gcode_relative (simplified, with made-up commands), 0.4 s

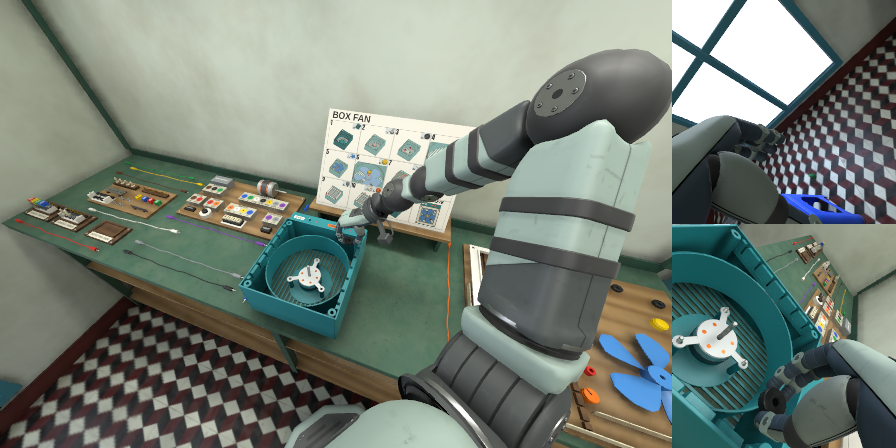R 451 -284 173, 1 0 -100, 79 61 1, 18, tips 12 24 104, 20 54 105, 5 55 105, -9 36 47. L 141 588 169, 0 0 -100, -63 -78 0, 81, tips 13 10 103, 18 -89 104, 3 -89 105, -11 -90 102. Base. Head -31 46. Camera 122 -41 654, 60 -36 -72, -52 -86 0

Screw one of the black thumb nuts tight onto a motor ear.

T1 G91 G1 X35.4 Y39.1 Z-3.9 A0.0 B0.1 C11.4 S2.7
T1 M100 (thumb) -1.1 -0.2 0.4
T1 M100 (middle) 1.1 0.5 0.2
T2 G91 G1 X0.0 Y0.1 Z0.0
